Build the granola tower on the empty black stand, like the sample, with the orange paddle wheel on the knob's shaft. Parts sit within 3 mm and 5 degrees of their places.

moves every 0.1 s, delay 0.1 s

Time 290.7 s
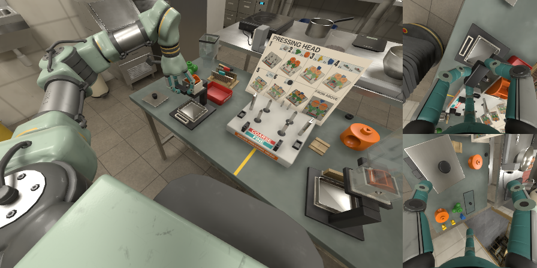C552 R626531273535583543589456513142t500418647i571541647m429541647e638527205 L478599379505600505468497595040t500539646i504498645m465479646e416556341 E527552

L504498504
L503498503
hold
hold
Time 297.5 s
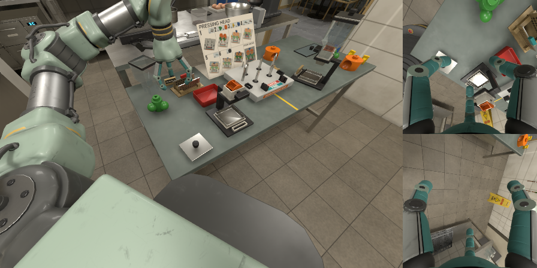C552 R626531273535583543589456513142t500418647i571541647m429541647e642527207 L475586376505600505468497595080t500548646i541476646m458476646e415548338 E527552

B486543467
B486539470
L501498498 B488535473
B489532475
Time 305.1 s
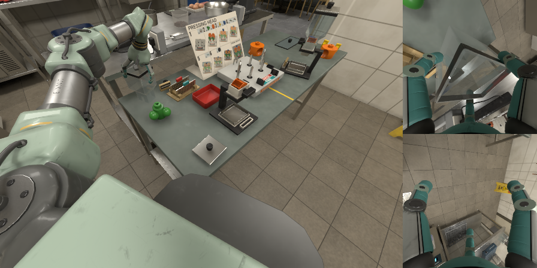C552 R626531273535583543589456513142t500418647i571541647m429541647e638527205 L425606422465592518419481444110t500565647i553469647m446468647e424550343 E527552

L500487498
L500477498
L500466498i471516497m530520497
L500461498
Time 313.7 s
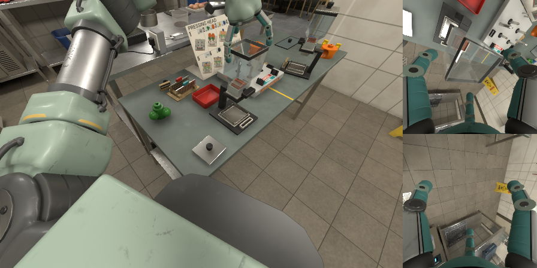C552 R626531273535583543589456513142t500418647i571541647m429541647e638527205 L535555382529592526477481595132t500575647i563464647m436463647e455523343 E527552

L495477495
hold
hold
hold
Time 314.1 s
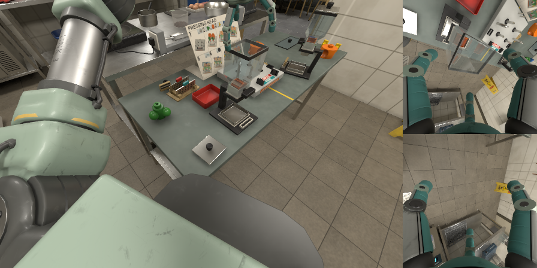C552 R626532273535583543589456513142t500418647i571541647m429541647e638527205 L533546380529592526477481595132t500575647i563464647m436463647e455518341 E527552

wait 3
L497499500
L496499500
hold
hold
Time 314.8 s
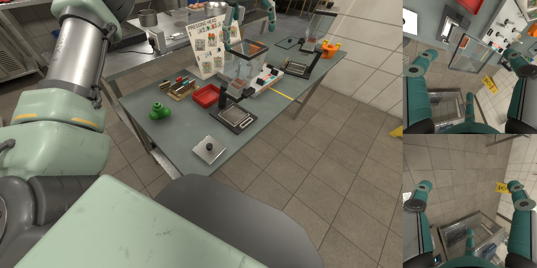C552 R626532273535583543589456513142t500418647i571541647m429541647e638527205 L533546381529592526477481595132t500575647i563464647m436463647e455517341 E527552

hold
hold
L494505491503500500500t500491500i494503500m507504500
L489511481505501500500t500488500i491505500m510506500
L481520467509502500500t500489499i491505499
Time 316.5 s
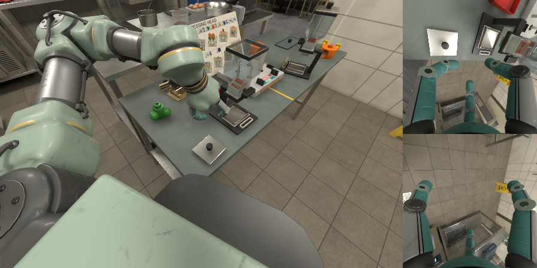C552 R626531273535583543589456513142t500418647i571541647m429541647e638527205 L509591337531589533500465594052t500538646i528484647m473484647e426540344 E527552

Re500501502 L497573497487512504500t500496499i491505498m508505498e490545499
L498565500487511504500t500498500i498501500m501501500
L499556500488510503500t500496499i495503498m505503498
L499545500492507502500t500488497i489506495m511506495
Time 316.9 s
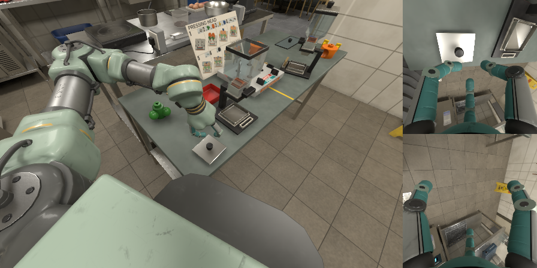C552 R626531273535583543589456513142t500418647i571541647m429541647e638526205 L508614336530594517514478597040t500531646i522487646m477487646e423554344 E527552

L498535499495504501500t500499500i500501500m501500500
L499521499t500502501i505497502m495497502
hold
hold
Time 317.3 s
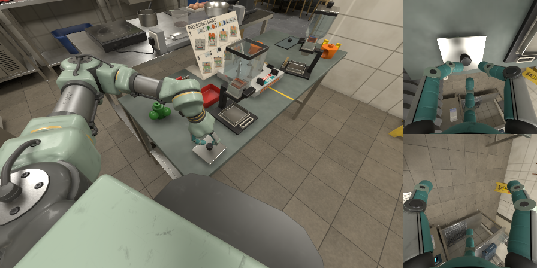C552 R626531273535583543589456513142t500418647i571541647m429541647e638526205 L508625336529595509519485597035t500528646i521488646m479488646e422562343 E527552

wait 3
L499499500
L499503500
L499509500
L500516499
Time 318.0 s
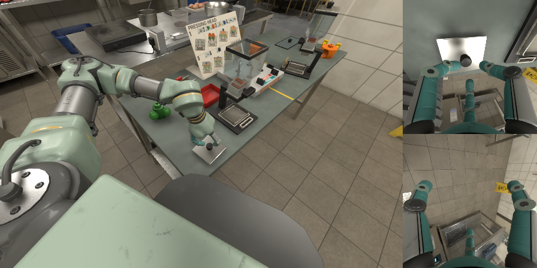C552 R626531273535583543589456513142t500418647i571541647m429541647e638526205 L508625336529595509519485597041t500529646i524486647m475486647e422563343 E527552

L500521499500501499500
L501522499
L500520499
L500514499
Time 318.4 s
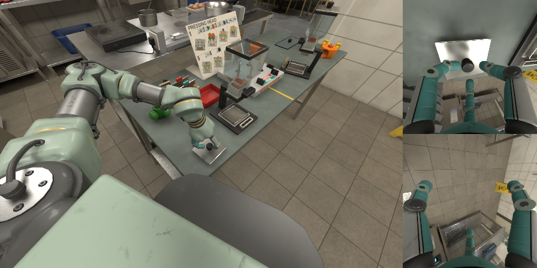C552 R626531273535583543589456513142t500418647i571541647m429541647e638526205 L508631336530595509519485597041t500529646i524486647m475486647e422567342 E527552

hold
hold
hold
hold
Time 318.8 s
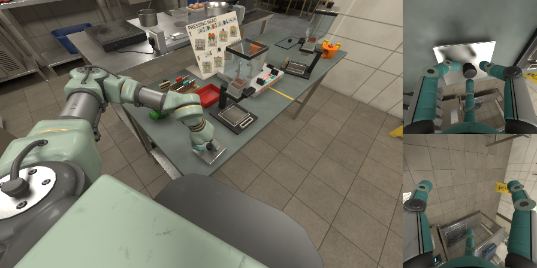C552 R626531273535583543589456513142t500418647i571541647m429541647e638526205 L509635336530595509520485597041t500529646i524486647m475486647e422569342 E527552

hold
hold
L500499500i501500500
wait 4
Lt500496500i496502500m504502500
hold
Lt500496500i496502500m504503500
Lt500496500i496502500m504503500
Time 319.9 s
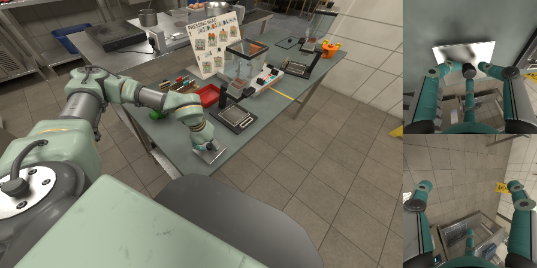C552 R626531273535583543589456513142t500418647i571541647m429541647e638526205 L509635336530595509520485597035t500525646i522487647m478487647e423569342 E527552

Lt500496500i496502500m504503500
Lt500496500i496502500m504502500
L500499499t500496500i500500499m505502500
Lt500496500i501500500m501500500
Lt500498501
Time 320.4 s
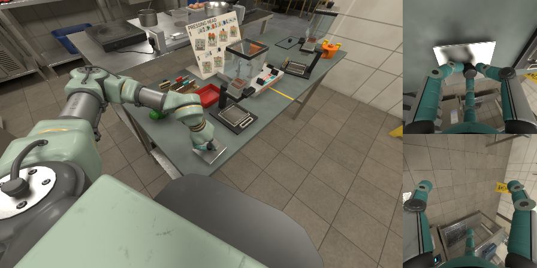C552 R626531273535583543589456513142t500418647i571541647m429541647e638526205 L509635336530595509520485597026t500520646i519489647m482490647e423569342 E527552

Lt500493497i487507495m511506494
Lt500485492i476513487m522513487
Lt500478487i469517480m529517480
L499496499t500484492i477513487m522512487
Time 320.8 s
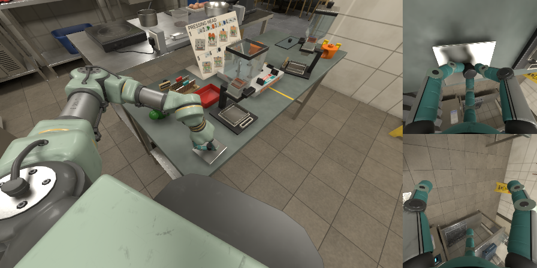C552 R626531273535583543589456513142t500418647i571541647m429541647e638526205 L509635336530595509520485597022t500518646i518490646m484491646e423569342 E527552

L499491499t500486492i480511488m520511488
L499483499
L499475500
L499471500
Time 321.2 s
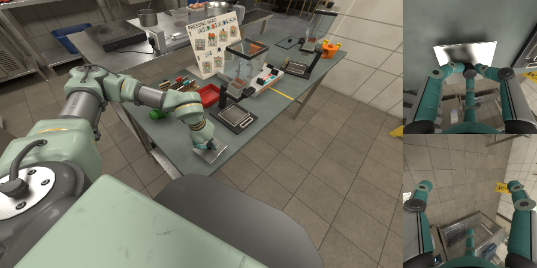C552 R626531273535583543589456513142t500418647i571541647m429541647e638526205 L509633336530595509520485597021t500518645i517490646m484491646e423568342 E527552

L499471499t500485492i478512487m522511487e502481502
L499478499t500483491i476514485m524513485
L499485499t500481489i473515482m527514482
L499493499t500480489i472516481m528515481
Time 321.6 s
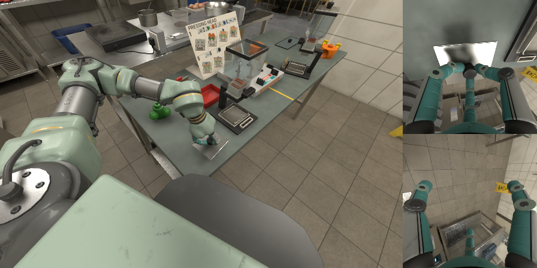C552 R626531273535583543589456513142t500418647i571541647m429541647e638527205 L509625336530595509520484597021t500518645i517490646m484491646e422564343 E527552

hold
hold
L500490499
L500481499
L500470499
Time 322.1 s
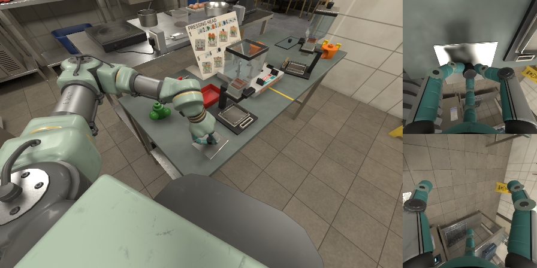C552 R626532273535583543589456513142t500418647i571541647m429541647e638527205 L509624336530595509520485597021t500518645i517490646m484491646e422562343 E527552

L499465499
L499465499
L499468499
L499478500
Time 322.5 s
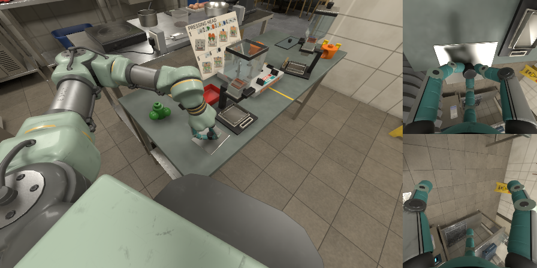C552 R626531273535583543589456513142t500418647i571541647m429541647e638527205 L509615336530595509520484597021t500518645i517490646m484491646e422557343 E527552

L499487500
hold
hold
hold
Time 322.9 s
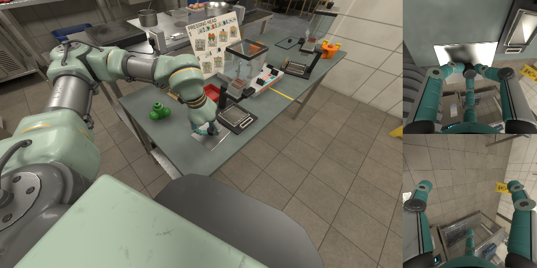C552 R626531273535583543589456513142t500418647i571541647m429541647e638527205 L509610336530595509520485597021t500518645i517490646m484491646e422554343 E527552

B501499500
B506493497
B516482491
B525471486
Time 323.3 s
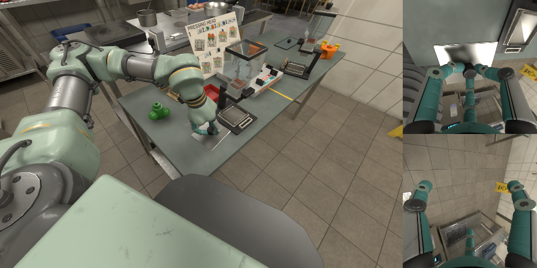C552 R626531273536583543589455513142t500418647i571541647m429541647e639527206 L510609336530595509520484597021t500518645i517490646m484491646e423554343 E527552

B529467485
B524472487
B514484493
hold
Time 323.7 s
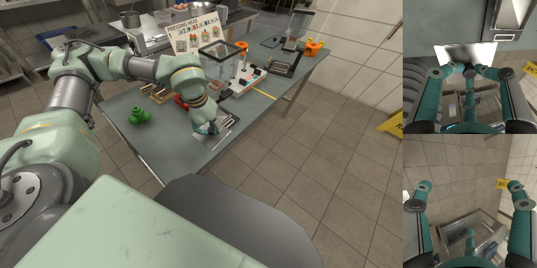C552 R626533273534584542589457513142t500418647i571541647m429541647e634527205 L508610336529595509520485597021t500518645i517490646m484491646e418554342 E527552

hold
hold
hold
hold
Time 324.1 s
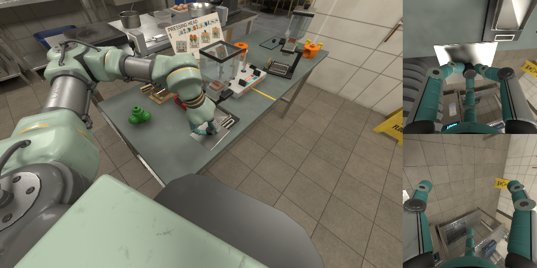C552 R625530273536583543588455513142t500418647i571541647m429541647e640526206 L509609336531595509519484597021t500518645i517490646m484491646e423554343 E527552

Li471515480m528514481
hold
hold
hold
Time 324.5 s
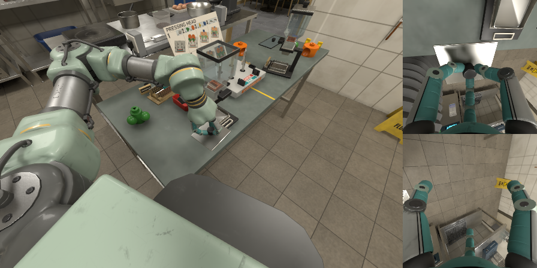C552 R626532273535584542589456513142t500418647i571541647m429541647e637527205 L509610336530595509520485597021t500518645i517490646m484491646e421554343 E527552

hold
hold
hold
L500499499
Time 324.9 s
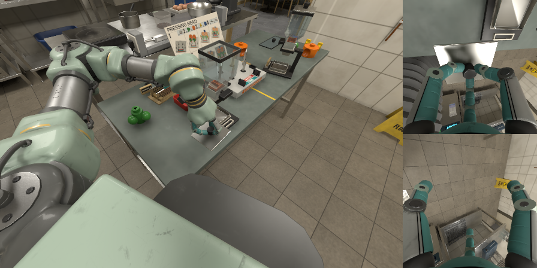C552 R626531273535583543589456513142t500418647i571541647m429541647e638527205 L509610336530595509520485597021t500518645i517490646m484491646e422554343 E527552

L499494499
L499483499
L499467499
L499450499500501501500
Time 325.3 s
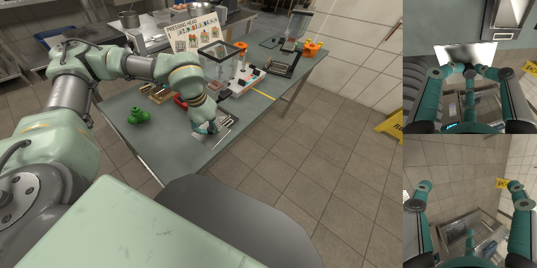C552 R626531273535583543589456513142t500418647i571541647m429541647e638527205 L509608336530595509520485597021t500518645i517490646m484491646e422554343 E527552

L499437499499501501500
L500428499499501501500
L500423499499501501500
L500421499499501502500
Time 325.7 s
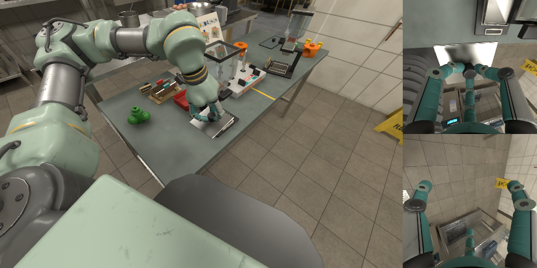C552 R626532273535583543589456513142t500418647i571541647m429541647e638527205 L509589336529595508520485597021t500518645i517490646m484491646e423544343 E527552

L499420499
L499420500499501501500
L500421503499501501500
L501422510499501501500
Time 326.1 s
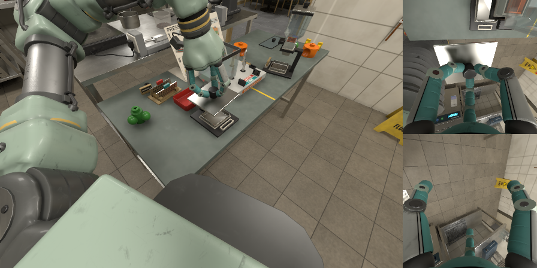C552 R626532273535583543589456513142t500418647i571541647m429541647e638527205 L509564336527596507522487597021t500518645i517490646m484491646e426530341 E527552

L502427520499501502500
L504435534499501502500
L506446547499501501500
L508462560499501501500
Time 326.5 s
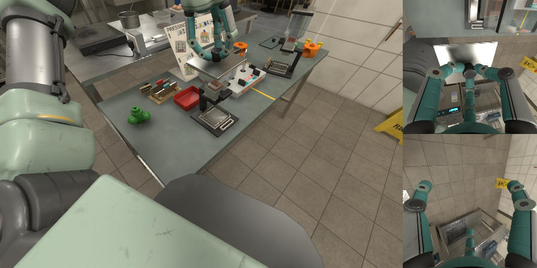C552 R626531273535583543589456513142t500418647i571541647m429541647e638527205 L510542343526597505523489597021t500518645i517490646m484491646e430516337 E527552

L509476569499501501500
L510489574
L510498575500501501500
L509507573
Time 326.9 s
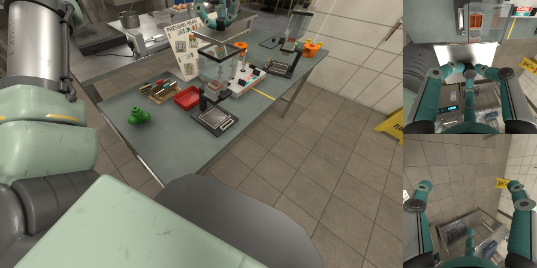C552 R626532273535583543589456513142t500418647i571541647m429541647e638527205 L513535364525597503525491597021t500518645i517490646m484491646e440509335 E527552

L508517562500501501500
L504529541
L501537521
L499536507
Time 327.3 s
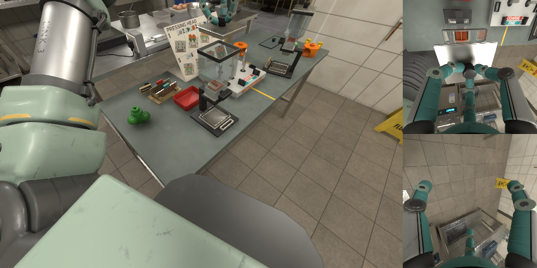C552 R626532273535583543589456513142t500418647i571541647m429541647e638527205 L516540382523597502526492596021t500518645i517490646m484491646e453510337 E527552

L498528501501500500500
L498516499
hold
hold
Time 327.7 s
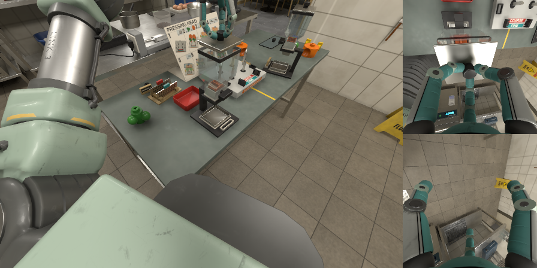C552 R626531273535583543589456513142t500418647i571541647m429541647e638527205 L516549383523597502526491596021t500518645i517490646m484491646e451516340 E527552

hold
hold
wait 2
Lt501481490i470514480
L498499498
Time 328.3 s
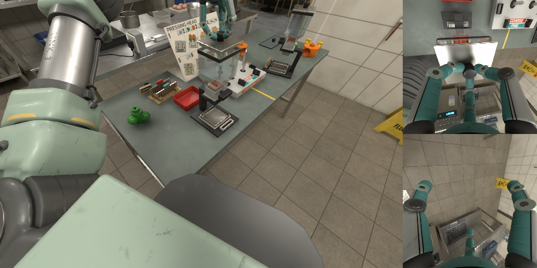C552 R626531273535583543589456513142t500418647i571541647m429541647e638527205 L516550383523597503526491596021t500518645i517490646m484491646e450516340 E527552

hold
hold
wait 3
L499499499500501500500
L499501499
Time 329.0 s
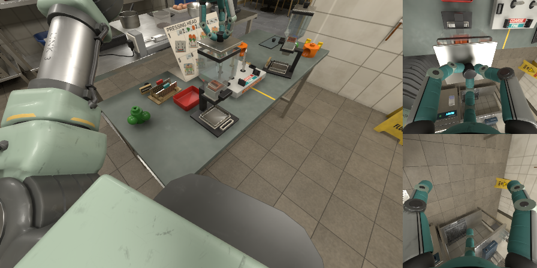C552 R626532273535583543589456513142t500418647i571541647m429541647e638527205 L516550383523597503526491596021t500517645i517490646m484491646e450517340 E527552

L499503499
L499505499
L498506499
L498507498
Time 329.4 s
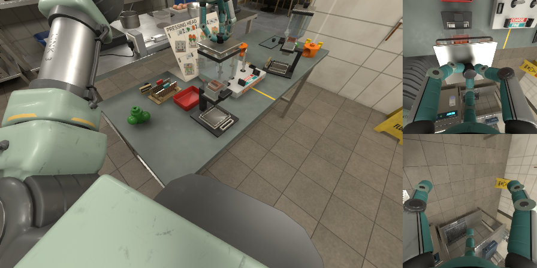C552 R626532273535583543589456513142t500418647i571541647m429541647e638527205 L516551383523597502527491596021t500517645i517490646m484491646e450517341 E527552

L498507498
L498507499
L499506499
L499505499
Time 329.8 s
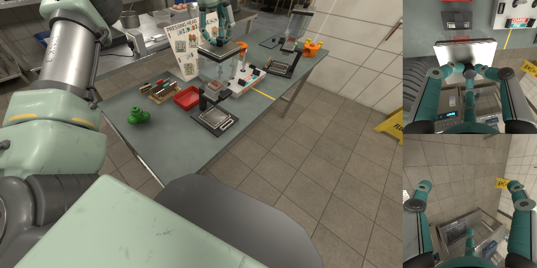C552 R626531273535583543589456513142t500418647i571541647m429541647e638527205 L516554383523597502527491596021t500517645i517490646m484491646e448519341 E527552

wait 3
Lt500488494i479510488m520509489
L499499499t500497499i495503498m505502498
Lt500501500i501500500m499500500
L499498499t500502500i502499500m498499500
Lt500503500i502498500m498498500
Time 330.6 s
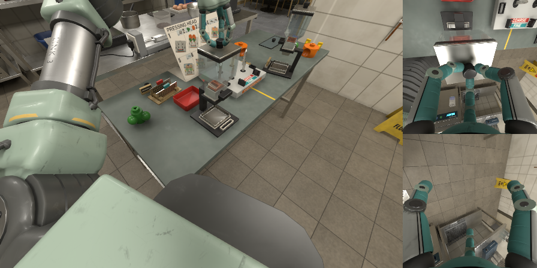C552 R626532273535583543589456513142t500418647i571541647m429541647e638527205 L516555383523597502527491596024t500519646i519489647m483490646e448520342 E527552

L499496499t500505500i504497500m495497500
L499490499t500507501i505497500m494496500
L499482499t500505501i504498500m495497500
L498474498
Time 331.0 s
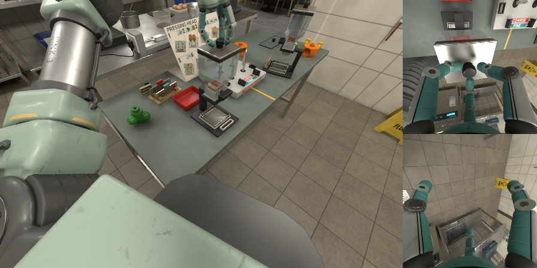C552 R626532273535583543589456513142t500418647i571541647m429541647e638527205 L516553383523597502527492596035t500525646i523486646m478487646e448519341 E527552

L498471498t500501500
L498477498t500501500
L499486499
hold
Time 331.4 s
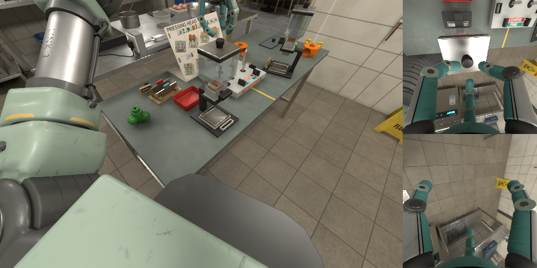C552 R626531273535583543589456513142t500418647i571541647m429541647e638527205 L516546383523597502527491596039t500527646i524486646m476486646e451514339 E527552

hold
hold
hold
B498502499
B494510497
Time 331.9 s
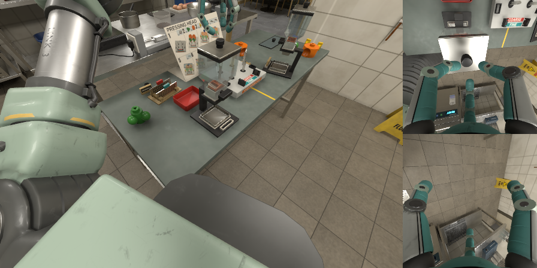C552 R626532273535583543589456513142t500418647i571541647m429541647e638527205 L516545383523597502527491596039t500527646i524486646m476486646e452513339 E527552

B487521495
B481532492
B474542489
B470550487
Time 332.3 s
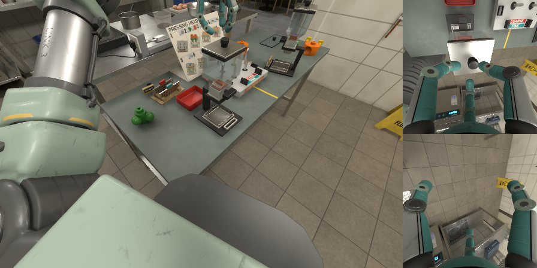C552 R625532273535583543589456513142t500418647i571541647m429541647e638526206 L514545383523597502527492596039t500527646i524486646m476486646e451513339 E527552

B466556486
B465558485
B464559484
B465558485
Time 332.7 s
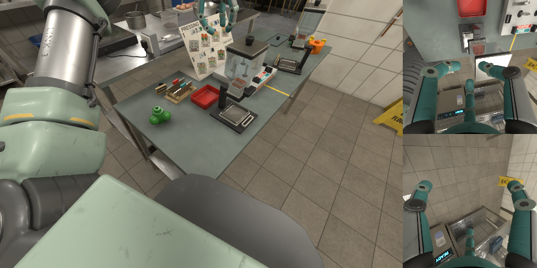C552 R626531273535583543589456513142t500418647i571541647m429541647e642526206 L515545383523597502527491596039t500527646i524486646m476486646e454513339 E527552

B467554486
B471548488
B476540489
B482530492
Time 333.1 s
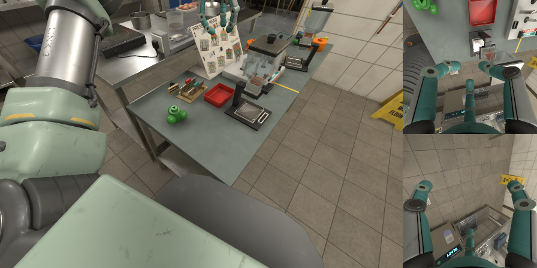C552 R626531273536583543589456513142t500418647i571541647m429541647e642527206 L516545383524597502527491596039t500527646i524486646m476486646e455514339 E527552

B488519495
hold
hold
hold
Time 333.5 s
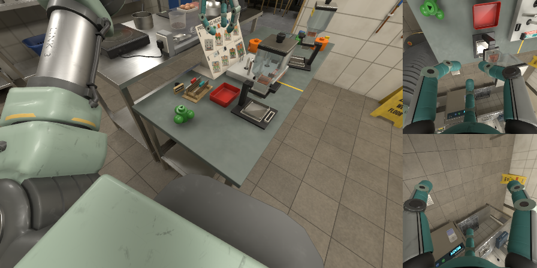C552 R627531273536583543589456513142t500418647i571541647m429541647e640527205 L516545384523597502527491596039t500527646i524486646m476486646e454514339 E527552

hold
hold
hold
hold
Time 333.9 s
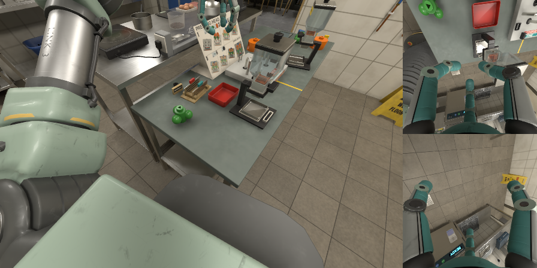C552 R626532273535583543589456513142t500418647i571541647m429541647e638527205 L515545383523597502527491596039t500527646i524486646m476486646e451513339 E527552

hold
hold
hold
hold
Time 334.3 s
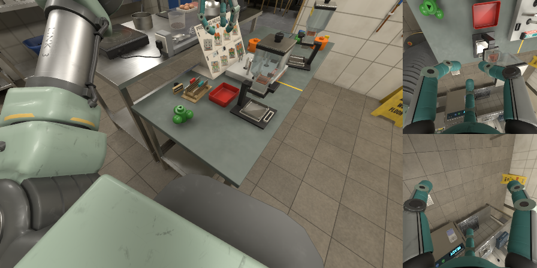C552 R626532273535583543589456513142t500418647i571541647m429541647e638527205 L516545383523597502527491596039t500527646i524486646m476486646e452513339 E527552

hold
hold
L497500500501499500500
L493508504504495502500t500498499i497502499m503502499
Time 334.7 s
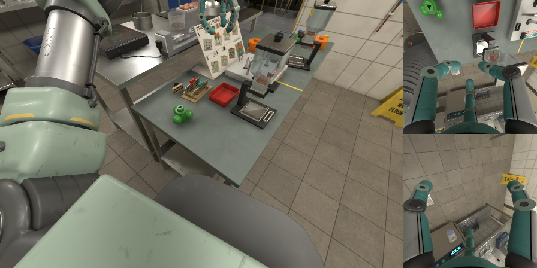C552 R626531273535583543589456513142t500418647i571541647m429541647e638527205 L516545383523597502527491596039t500527646i524486646m476486646e452513339 E527552

L487517510508489503500t500491497i488507495m512507495
L478531517514481504500t500497499i495503498m505503498
L471541524518475504500t500490497i488508495m512507495
L464551530521471502500t500504502i505497503m494497503
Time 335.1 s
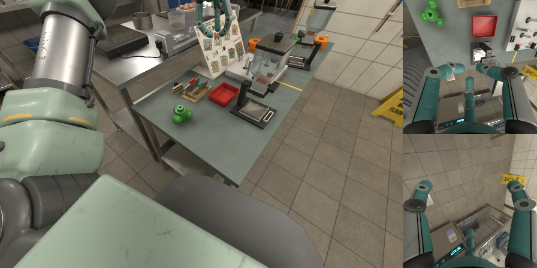C552 R626532273535583543589456513142t500418647i571541647m429541647e638527205 L511551387519597514515483597024t500522645i517490644m483490644e447516340 E527552

L460557534521469500500i506497503
L458560536519470497500m492495504
L458561537517472494500
L457561537514475491500
